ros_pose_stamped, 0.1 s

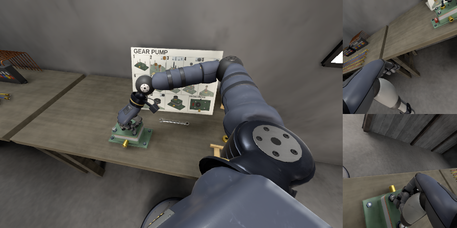R 463 -132 960, 1 0 -100, 15 99 0, 0, tips 21 43 80, 19 38 120, 6 43 74, -10 40 66, -22 38 59. L 405 396 1093, 0 0 -100, -87 50 0, 96, tips 15 12 123, 21 -106 124, 4 -106 125, -13 -107 122, -28 -104 102. Base. Head -42 48. Camera 115 -56 1418, 49 -45 -75, -67 -74 0
right_pose: {position: {x: 0.4632, y: -0.1322, z: 0.9596}, orientation: {x: 0.074, y: 0.997, z: -0.001, w: 0.004}}
right_gripper: {position: 0.0000}
right_thumb: {thumb_x: 0.0212, thumb_y: 0.0435, thumb_z: 0.0804}
right_index: {index_x: 0.0190, index_y: 0.0378, index_z: 0.1204}
right_middle: {middle_x: 0.0057, middle_y: 0.0435, middle_z: 0.0744}
right_ring: {ring_x: -0.0102, ring_y: 0.0399, ring_z: 0.0663}
right_little: {little_x: -0.0225, little_y: 0.0384, little_z: 0.0594}
left_pose: {position: {x: 0.4050, y: 0.3956, z: 1.0927}, orientation: {x: 0.502, y: -0.865, z: -0.001, w: 0.001}}
left_gripper: {position: 0.0960}
left_thumb: {thumb_x: 0.0151, thumb_y: 0.0120, thumb_z: 0.1231}
left_index: {index_x: 0.0211, index_y: -0.1057, index_z: 0.1242}
left_middle: {middle_x: 0.0040, middle_y: -0.1062, middle_z: 0.1253}
left_ring: {ring_x: -0.0125, ring_y: -0.1069, ring_z: 0.1215}
left_little: {little_x: -0.0281, little_y: -0.1044, little_z: 0.1022}
base: {forward: 0.0000, left: 0.0000, turn_left: 0.000}
head: {pan: -0.732, tilt: 0.838}

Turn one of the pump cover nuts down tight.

right_pose: {position: {x: 0.4669, y: -0.1222, z: 0.9614}, orientation: {x: 0.068, y: 0.998, z: 0.002, w: -0.002}}
right_thumb: {thumb_x: 0.0213, thumb_y: 0.0443, thumb_z: 0.0803}
right_index: {index_x: 0.0176, index_y: 0.0428, index_z: 0.1224}
right_ring: {ring_x: -0.0103, ring_y: 0.0397, ring_z: 0.0662}
right_little: {little_x: -0.0224, little_y: 0.0384, little_z: 0.0597}
left_pose: {position: {x: 0.4004, y: 0.3981, z: 1.0938}, orientation: {x: 0.502, y: -0.865, z: 0.002, w: 0.000}}
base: {forward: -0.0008, left: 0.0000, turn_left: 0.000}
